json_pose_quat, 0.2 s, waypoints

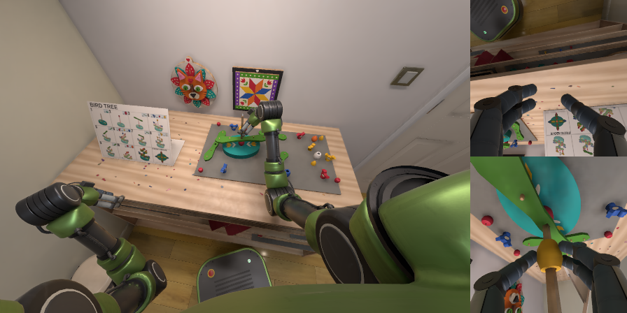R 668 -210 158, 28 46 -84, -82 57 4, 28, tips 0 -23 145, 12 22 146, -12 22 147. L 447 361 154, 27 -22 -94, 64 77 0, 34, tips 0 26 146, 12 -25 146, -12 -25 146. Base. Camera 106 -19 718, 58 -16 -80, -26 -97 0
{"right": {"position": [0.668, -0.210, 0.158], "rotation": [0.239, -0.441, 0.853, 0.147], "gripper": 0.028, "thumb": [0.000, -0.023, 0.145], "index": [0.012, 0.022, 0.146], "middle": [-0.012, 0.022, 0.147]}, "left": {"position": [0.447, 0.361, 0.154], "rotation": [0.165, 0.337, 0.925, -0.060], "gripper": 0.034, "thumb": [0.000, 0.026, 0.146], "index": [0.012, -0.025, 0.146], "middle": [-0.012, -0.025, 0.146]}, "base": [0.000, 0.000, 0.000]}

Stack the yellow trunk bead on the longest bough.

{"right": {"position": [0.668, -0.211, 0.125], "rotation": [0.241, -0.441, 0.852, 0.146], "gripper": 0.013, "thumb": [0.000, -0.016, 0.143], "index": [0.012, 0.016, 0.145], "middle": [-0.012, 0.016, 0.145]}, "left": {"position": [0.447, 0.362, 0.154], "gripper": 0.035, "thumb": [0.000, 0.027, 0.146], "index": [0.012, -0.025, 0.147], "middle": [-0.012, -0.026, 0.147]}, "base": [0.000, 0.000, 0.001]}
